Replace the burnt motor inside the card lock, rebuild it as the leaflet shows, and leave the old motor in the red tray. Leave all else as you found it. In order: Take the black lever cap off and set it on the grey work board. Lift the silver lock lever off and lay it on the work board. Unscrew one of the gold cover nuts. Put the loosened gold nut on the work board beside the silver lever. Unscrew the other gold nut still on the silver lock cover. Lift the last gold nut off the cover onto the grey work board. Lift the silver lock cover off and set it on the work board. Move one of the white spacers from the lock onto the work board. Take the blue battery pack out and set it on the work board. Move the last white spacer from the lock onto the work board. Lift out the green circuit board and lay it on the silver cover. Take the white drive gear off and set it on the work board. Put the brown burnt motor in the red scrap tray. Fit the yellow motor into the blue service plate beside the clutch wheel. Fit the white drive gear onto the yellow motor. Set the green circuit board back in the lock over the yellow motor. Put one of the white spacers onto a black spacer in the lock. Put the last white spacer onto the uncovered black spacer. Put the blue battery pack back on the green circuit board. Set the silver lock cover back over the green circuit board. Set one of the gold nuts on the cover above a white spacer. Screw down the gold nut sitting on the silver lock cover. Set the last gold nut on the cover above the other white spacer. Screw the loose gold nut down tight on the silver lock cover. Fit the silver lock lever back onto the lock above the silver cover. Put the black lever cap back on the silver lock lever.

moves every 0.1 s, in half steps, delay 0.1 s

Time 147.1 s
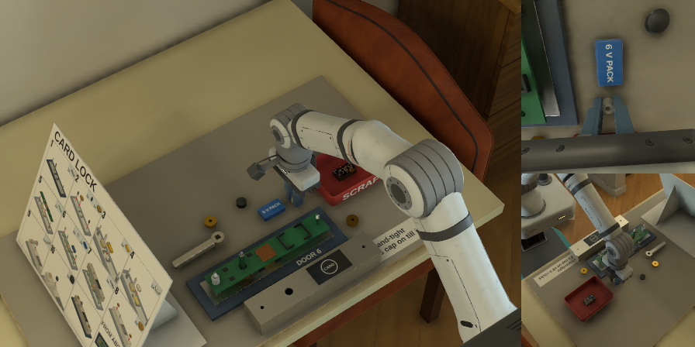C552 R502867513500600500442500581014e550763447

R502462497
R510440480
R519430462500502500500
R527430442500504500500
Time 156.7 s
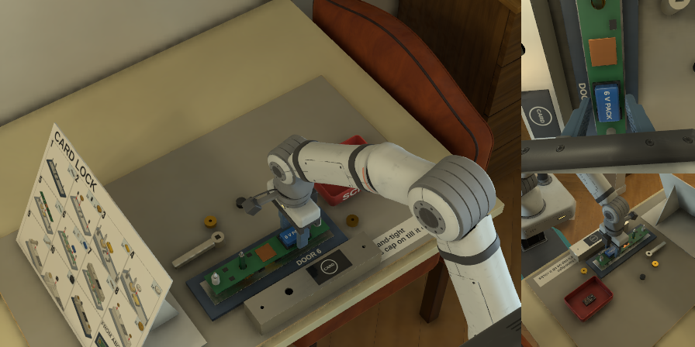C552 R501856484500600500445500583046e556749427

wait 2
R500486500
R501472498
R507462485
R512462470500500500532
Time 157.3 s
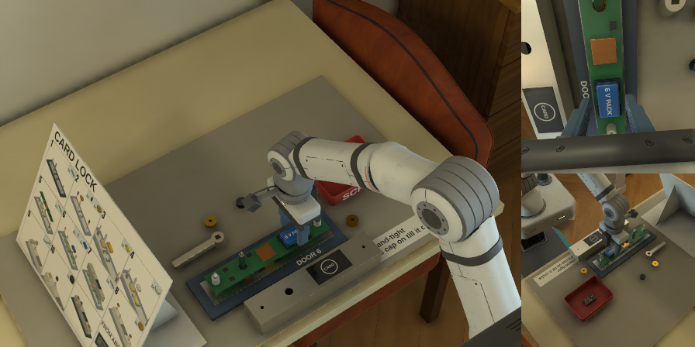C552 R502852484500600500445500583046e558747425

R520480446
R526502429
R530516419
R530518422
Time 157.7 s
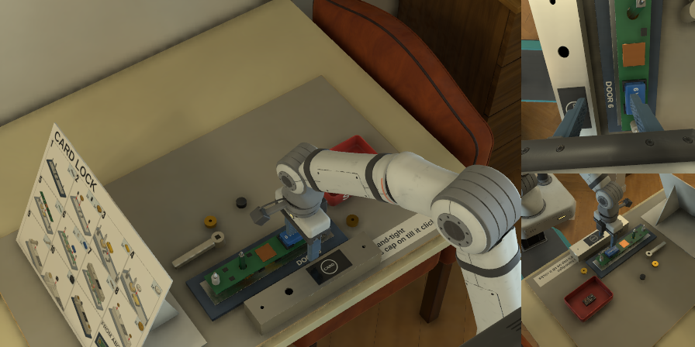C552 R506850472500600500445500583064e562744418

R524514440
R515510462
R507506481
hold
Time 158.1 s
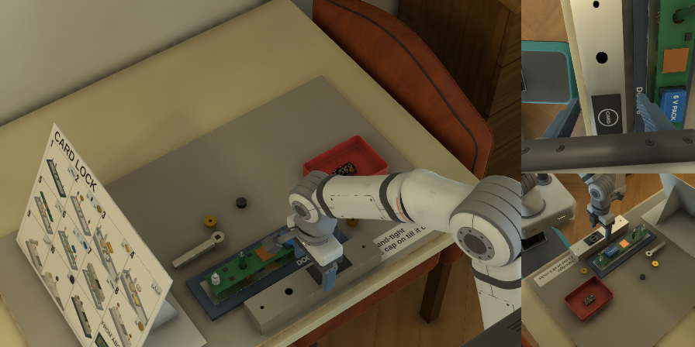C552 R510853461500600500445500583078e567741411

hold
hold
R500508500
R500518500
R500532500
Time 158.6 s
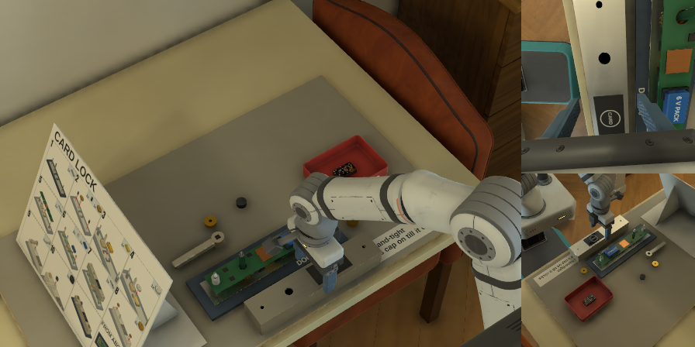C552 R510854461500600500445500583078e567741411

R500538500
R499532502
R499520502500500500472
R500510500
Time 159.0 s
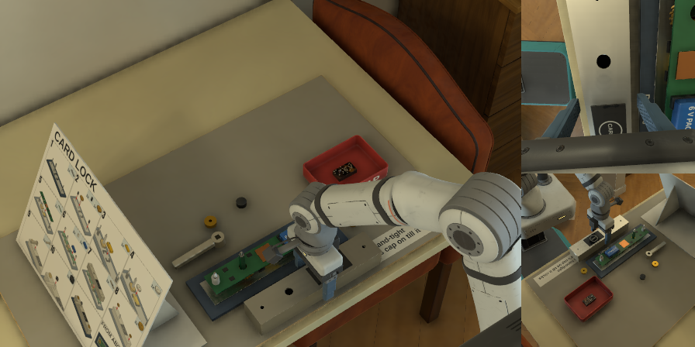C552 R510860461500600500445500583078e564742414

R501506498
hold
hold
hold
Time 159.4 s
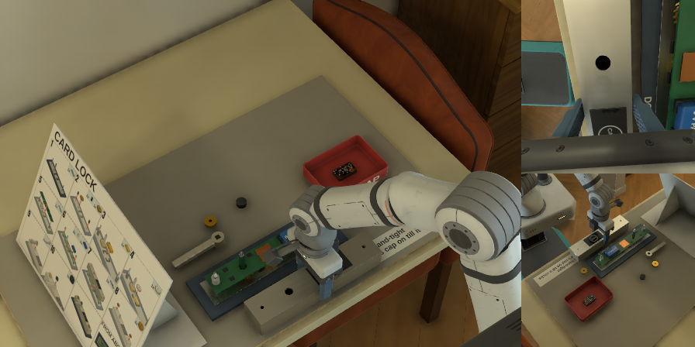C552 R510862461500600500445500583058e563742415

hold
R500500500502500501491
hold
R500500500500500500500
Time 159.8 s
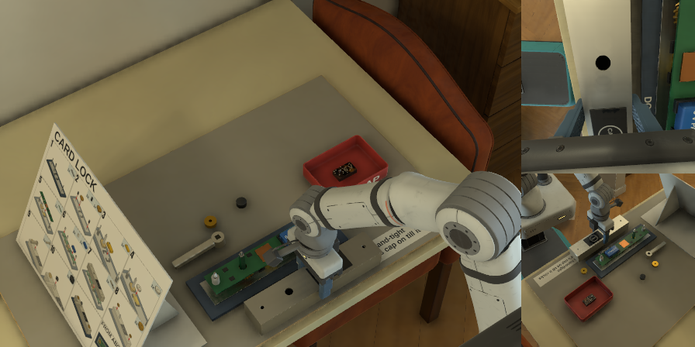C552 R510862461500600500445500583058e563742414

hold
hold
R499484502
R498464503
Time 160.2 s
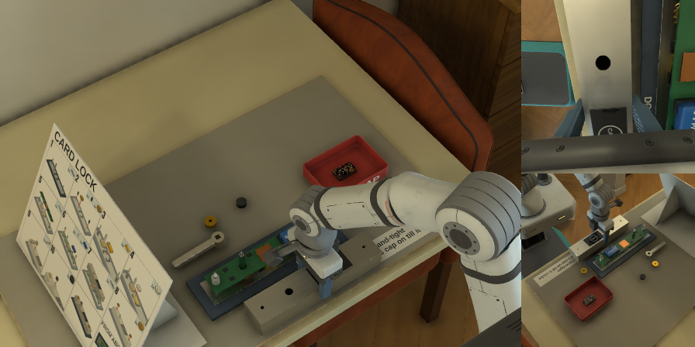C552 R510861461500600500445500583058e563742414

R489438507
R476420516
R458416528
R446420537
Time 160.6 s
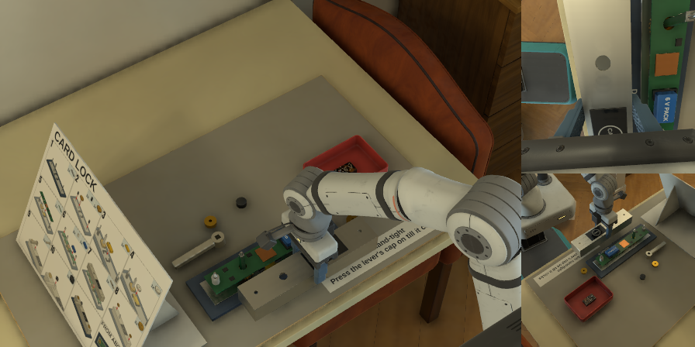C552 R507849463500600500445500583058e566741412

R438426541
R438430541
R445444538
R451466533
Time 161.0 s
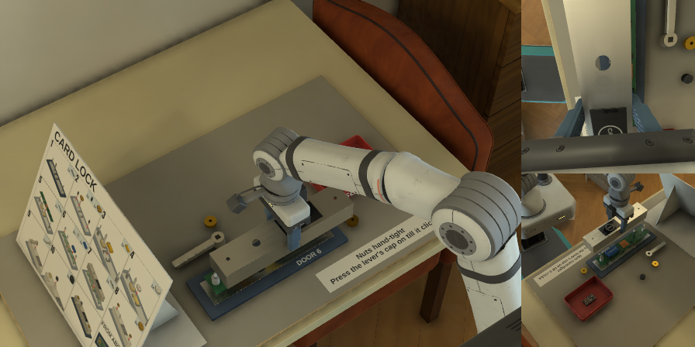C552 R493833473500600500445500583058e560744416

R467512522
R483552513
R495572504
R500568500
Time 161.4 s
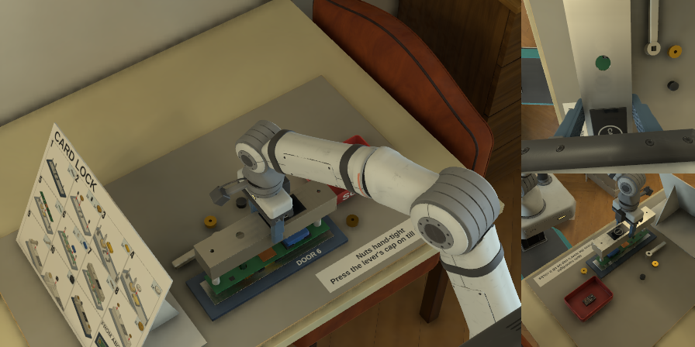C552 R488841476500600500445500583058e555747421

R501552498
R500534500
R500514500
hold
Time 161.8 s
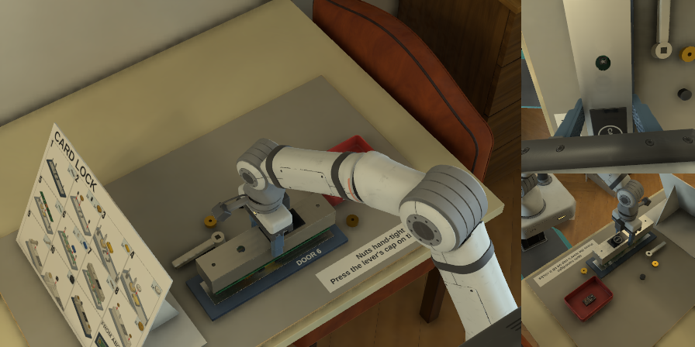C552 R488849476500600500445500583058e552749422

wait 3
R501500498
R500506500
R500520500
R500530500
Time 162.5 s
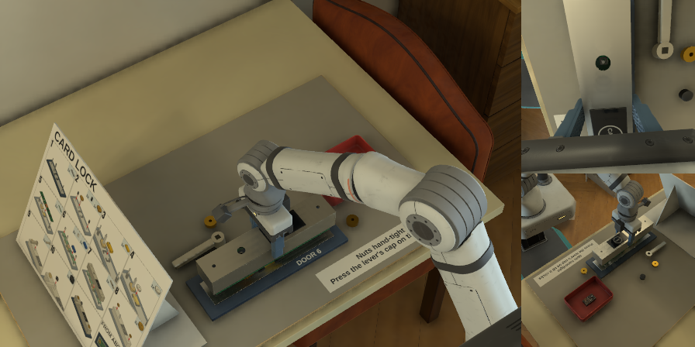C552 R488850476500600500445500583058e552749423

R501536498
R501534498
R501526498
R500514500
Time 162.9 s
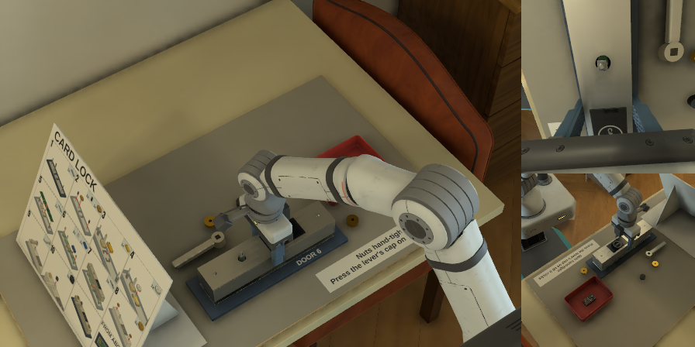C552 R488857476500600500445500583058e550751425

hold
hold
R500502500500500500520
R500500500
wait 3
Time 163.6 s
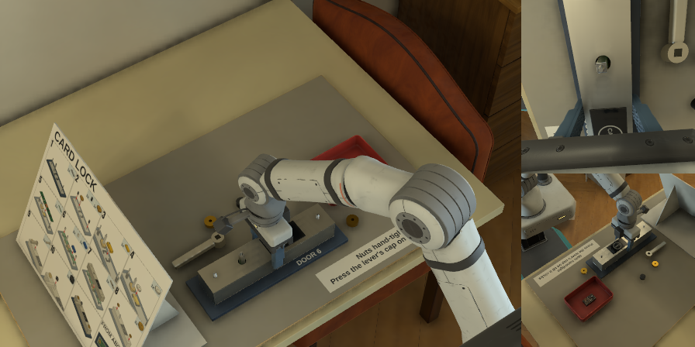C552 R488859476500600500445500583058e549751425

hold
hold
hold
hold
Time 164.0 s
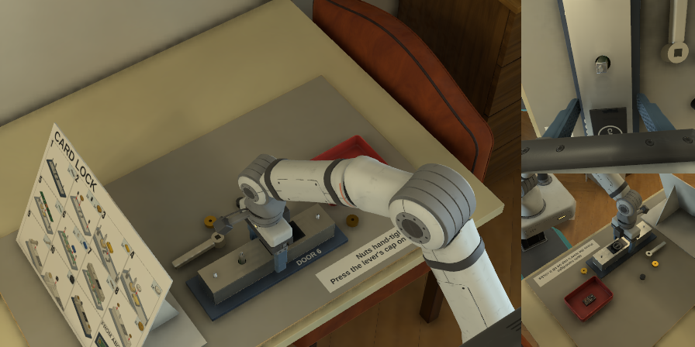C552 R488859476500600500445500583078e549751425

R500480500
R500456500
R503426499
R508412503500498500462
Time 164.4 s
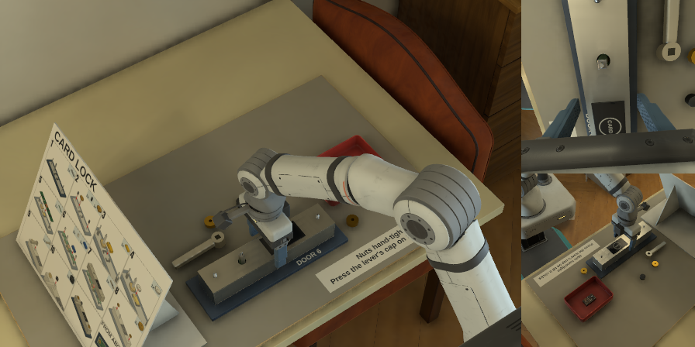C552 R488853476500600500445500583078e551750424

R528428515500494500500
R551460528498488499500
R576494541498482499500
R590514548500478500500
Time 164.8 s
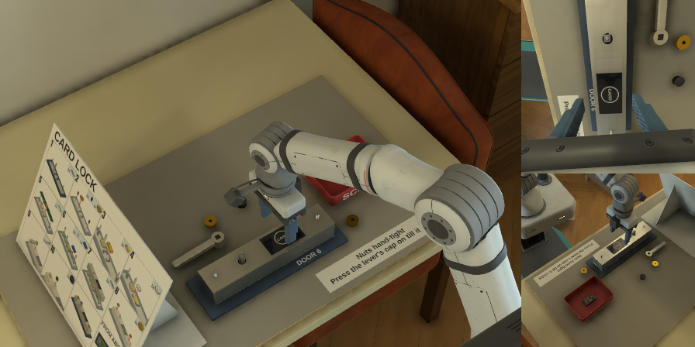C552 R498841481500600500438500579057e559746421

R598524550500478500500
R598524550500478500500
R597524549500478500500
R593528547500478500500
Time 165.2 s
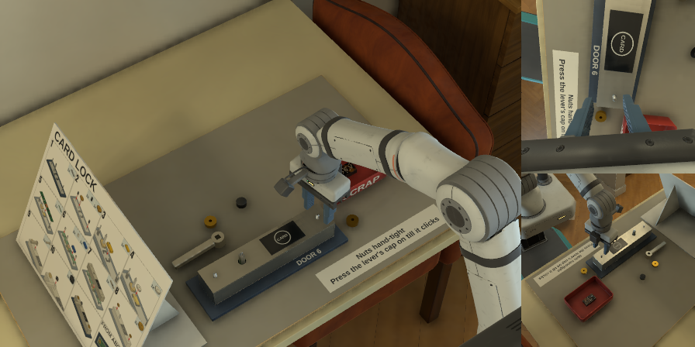C552 R518846492499600500426500568040e566744424

R578542542501482498500
R556558531501486498500
R530558517
R513548506500496500500
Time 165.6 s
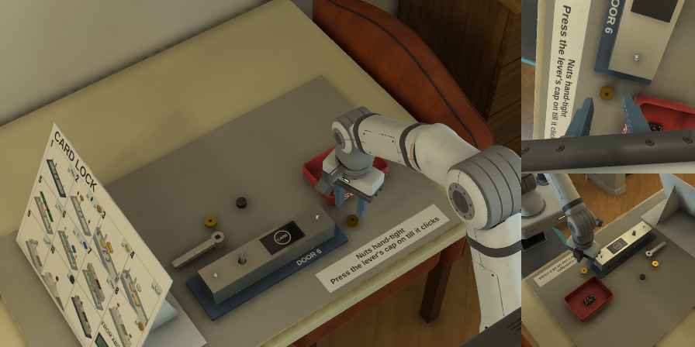C552 R530855498500600500420500560040e569746429

R503526499
R501510498
hold
hold
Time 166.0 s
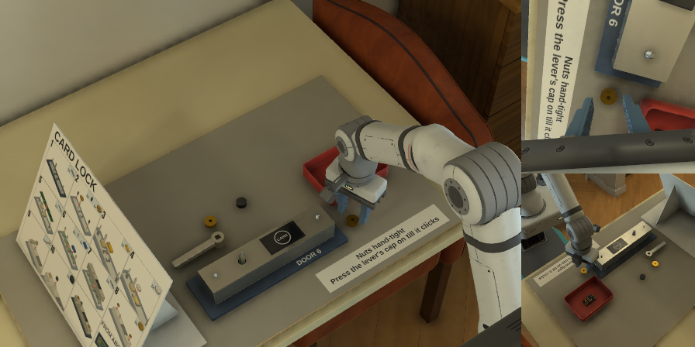C552 R531860498500600500419500559040e568747432

R499512502
R499526502
R500532500
R500528500500500500474
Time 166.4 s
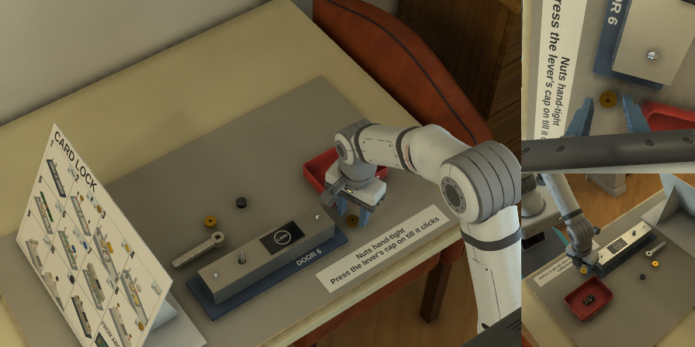C552 R531864499500600500419500559040e567749434

R498518499
R498510499
hold
hold
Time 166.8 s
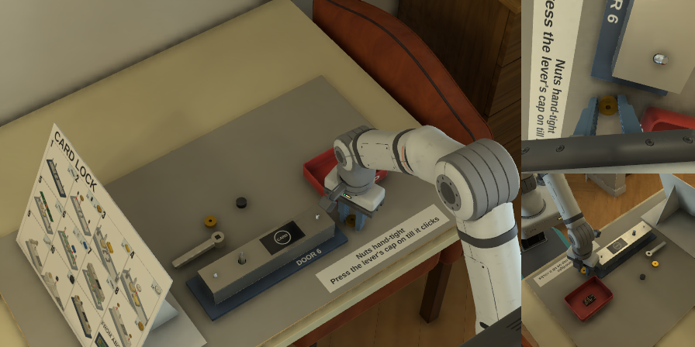C552 R531867498500600500419500559025e566749435

hold
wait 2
R500482500
R498462499500496500500
R487436494500480500500
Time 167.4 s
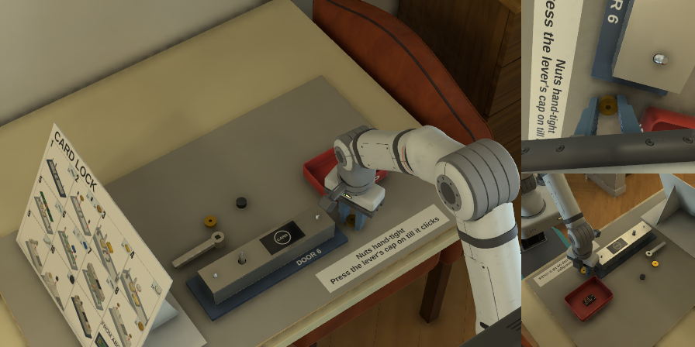C552 R531865499500600500419500559025e567748434

R471420489500458500500
R451420483500432500500
R440434479500412500500
R436460478498408499500
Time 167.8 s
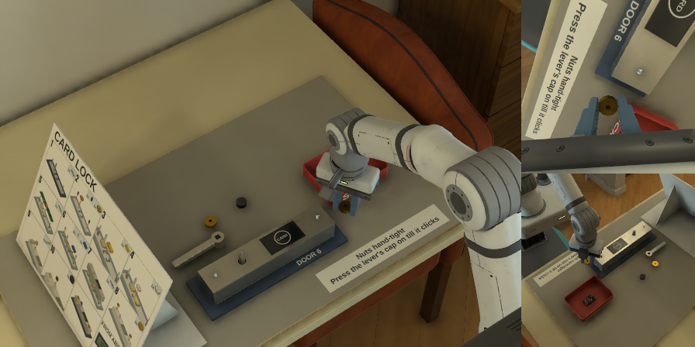C552 R525851496500600500406500534025e567746428

R442482480497416501500
R461506487499444502500
R481518493499472502500
R495514497500490500500
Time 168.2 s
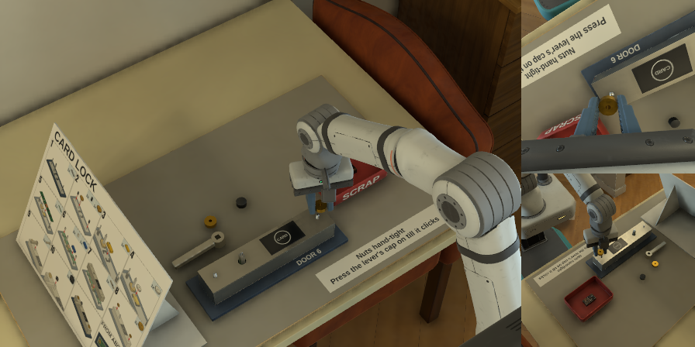C552 R513847492500600500403500476025e563746426

hold
R500500500
hold
hold
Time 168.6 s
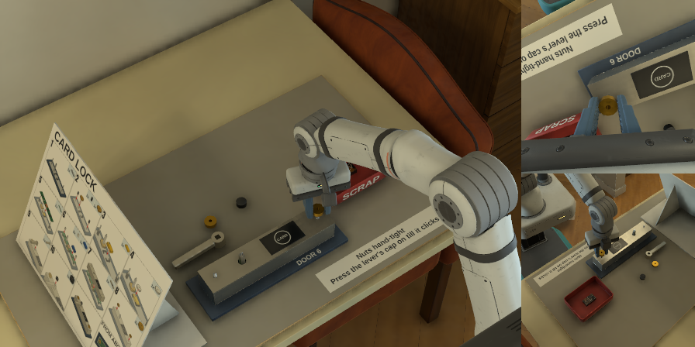C552 R513848492501600500404500473025e563746427

R500502500
R500506500
R500512500
R500514500
R500514500
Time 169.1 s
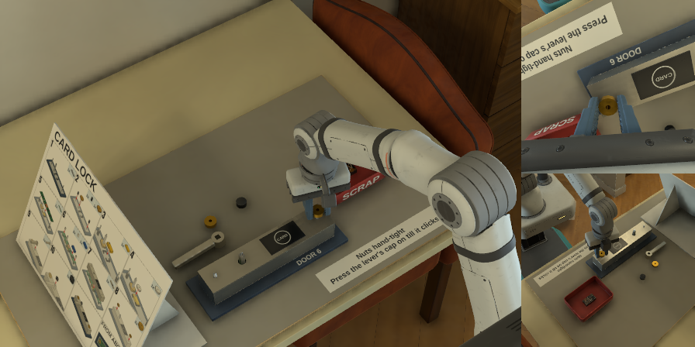C552 R513850492501600500404500474025e562747427

R500510500
hold
R500502500
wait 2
R500502500500516500500
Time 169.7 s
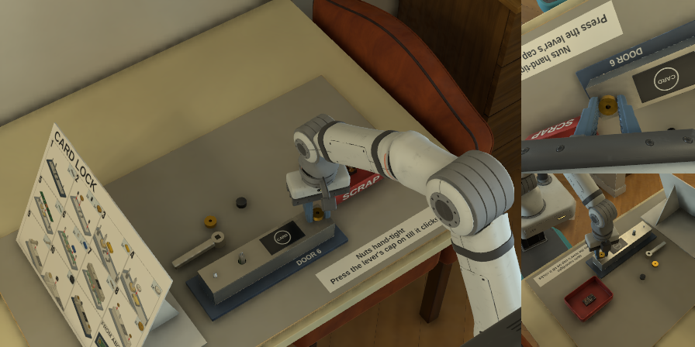C552 R513852492500600500404500474025e562747428

R500502500500538500500
R500502500500572500500
R500502500503604499500
R500502500503622499500
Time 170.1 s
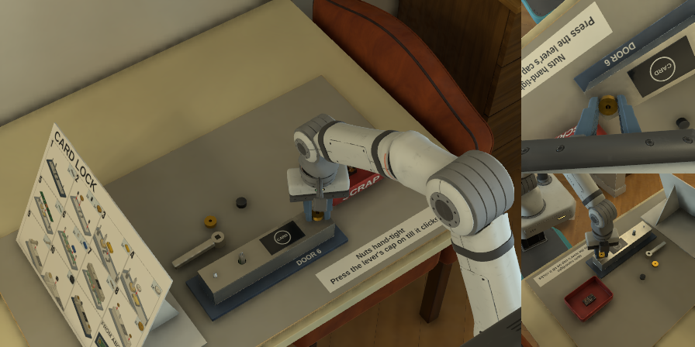C552 R513852492500600500400500510025e562747428

R500502500501626498500
R500502500500626500500
R502502501501626498500
R502502501501624498500
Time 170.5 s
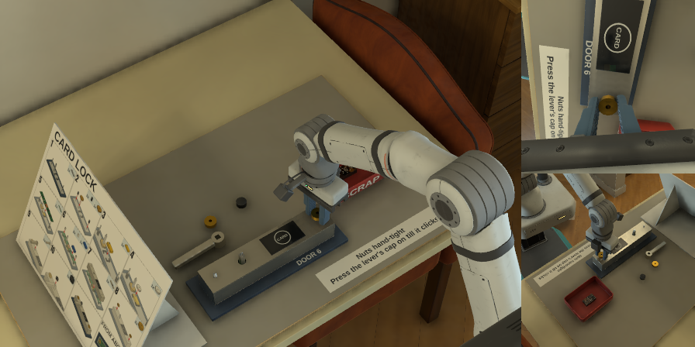C552 R513852492500600500446500584025e562747428

R502502501503624499500
R502502501503626499500
R503502499501626498500
R501502498501624498500
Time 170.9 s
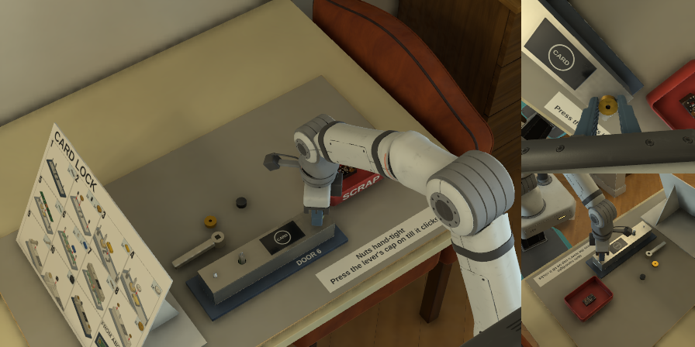C552 R513852492500600500521500598025e562747428

R501500498501624498500
R501500498501624498500
R501500498501624498500
R501500498501624498500
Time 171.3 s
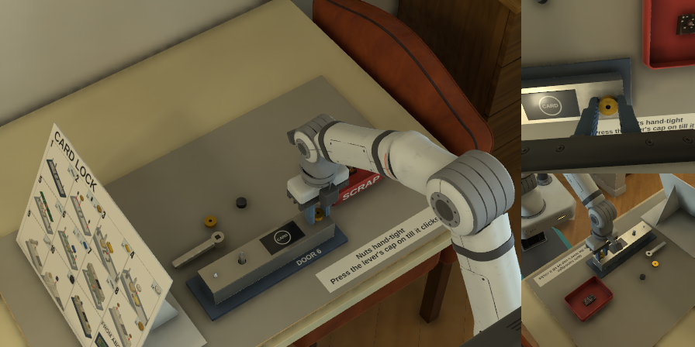C552 R513852492500600500589500545025e562747428

R501500498501626498500
R501500498501626498500
R501500498501624498500
R501500498501624498500
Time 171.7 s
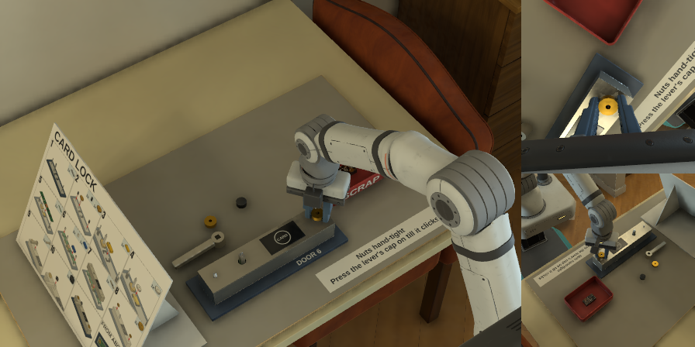C552 R513852492500600500586500449025e562747428

R501500498501624498500
R501500498501624498500
R500500500501626498500
R500500500501626498500
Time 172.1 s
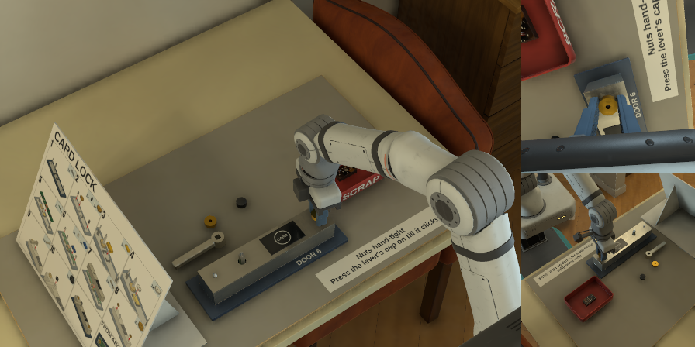C552 R513852492500600500514500401025e562747428

R500500500501616498500
R500500500500574500500
R500500500502530501500
hold
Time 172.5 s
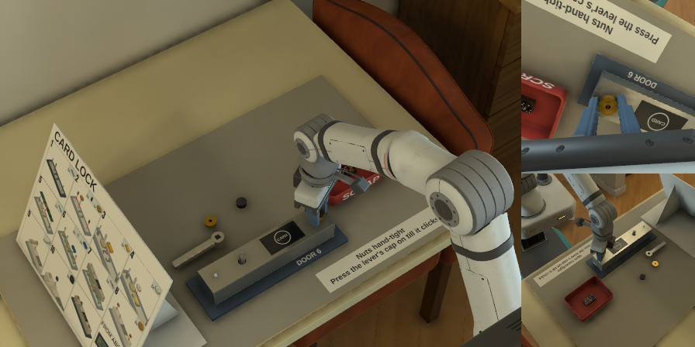C552 R513852492500600499451499413025e562747428

hold
R500500500500484500510
R500500500500462500508
R500500500500426500500
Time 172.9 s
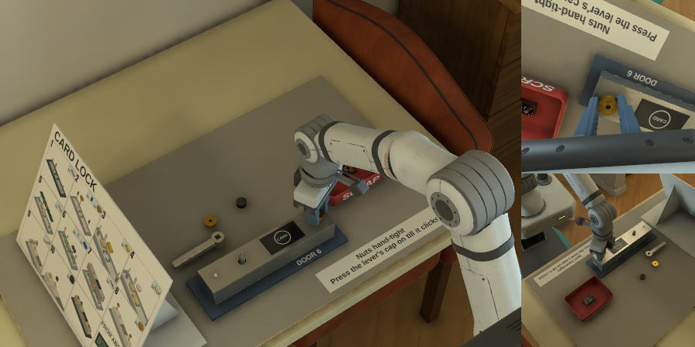C552 R513852492500600500456500410027e562747428

R500500500500396500500
R500500500500380500500
R500500500498376499500
R500498500497374501500
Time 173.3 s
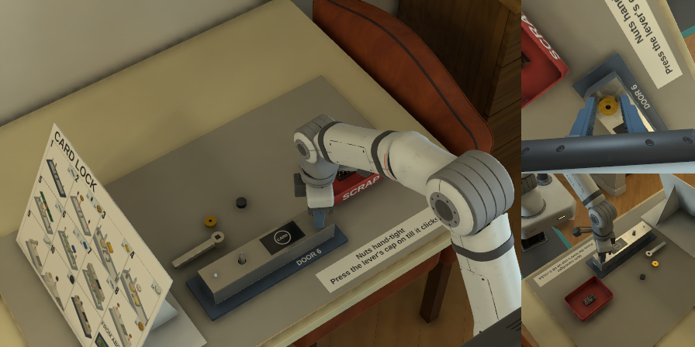C552 R513852492500600500517500401033e562747428

R500498500497374501500
R501500498499376502500
R501500498499376502500
R500500500499376502500
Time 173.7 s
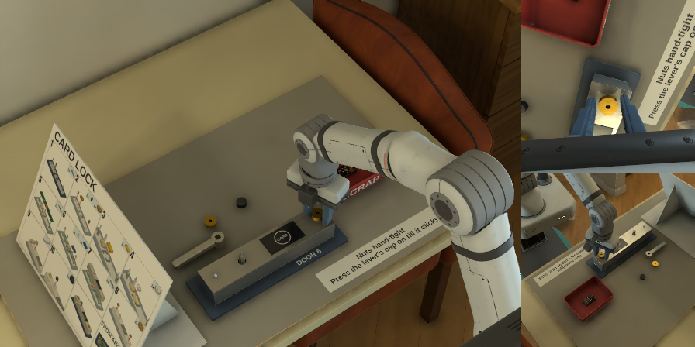C552 R513852492500600500592500462033e562747428

R499500502500376500500
R500500500500376500500
R500500500498376499500
R500498500497376501500
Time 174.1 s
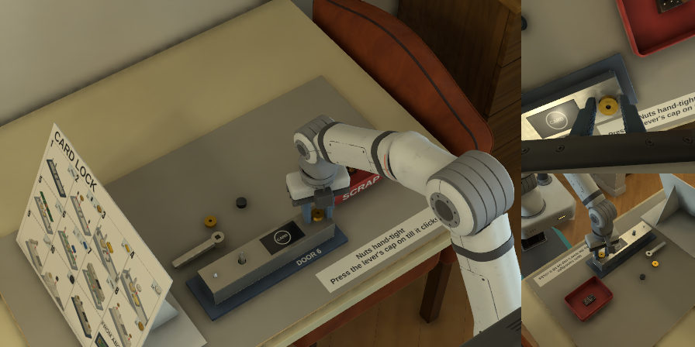C552 R513852492500600500588500548033e562747428

R500500500497374501500
R501500498499374502500
R500500500500376500500
R500498500500376500500
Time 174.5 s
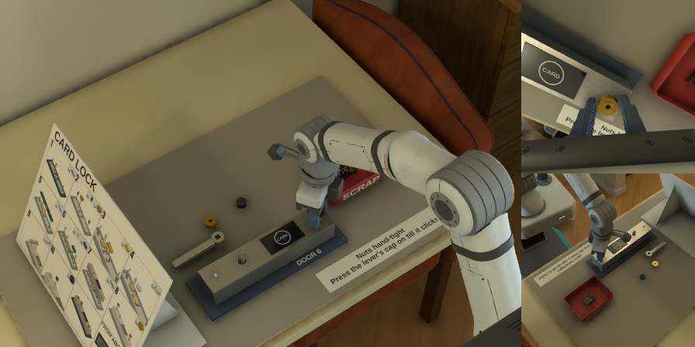C552 R513852492500600500528500596033e562747428

R500500500499376502500
R501500498499376502500
R500500500500376500500
R500498500500374500500
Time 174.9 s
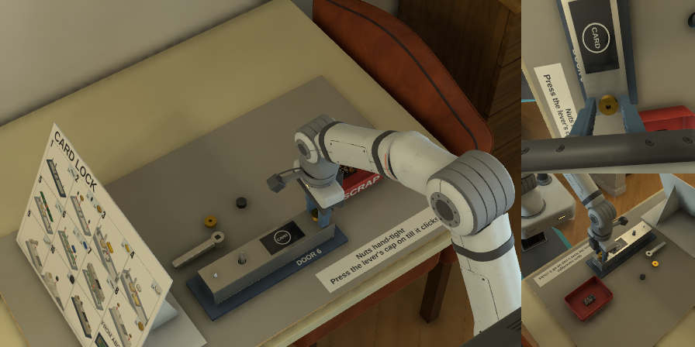C552 R513852492500600500434500575033e562747428

R500498500497374501500
R500500500497376501500
R500500500500386500482
R500500500500440500500
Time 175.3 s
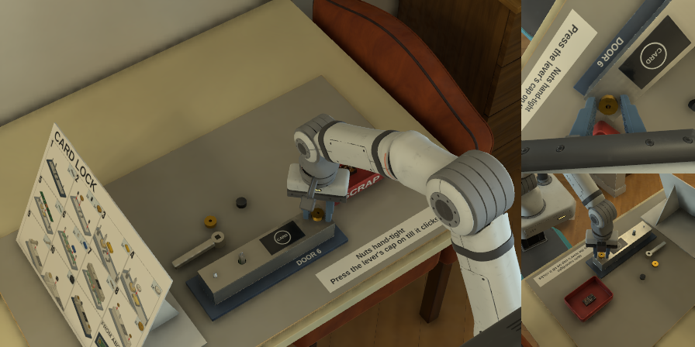C552 R513852492500600500400500496033e562747428

R501500498500506500500
R500500500500568500500
R500500500500606500500
R500500500503622499500
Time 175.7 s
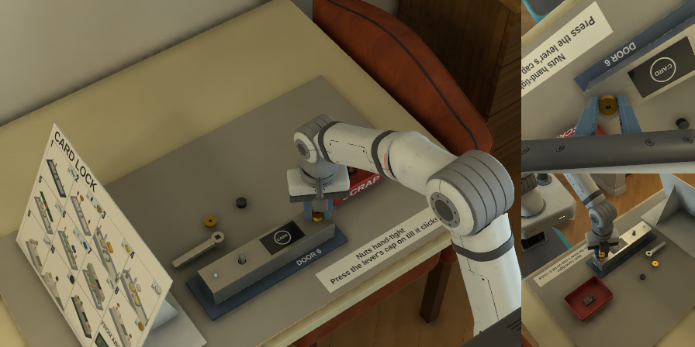C552 R513852492500600500400500500025e562747428

R500500500503624499500
R502500501501624498500
R502500501500624500500
R502500501501624498500
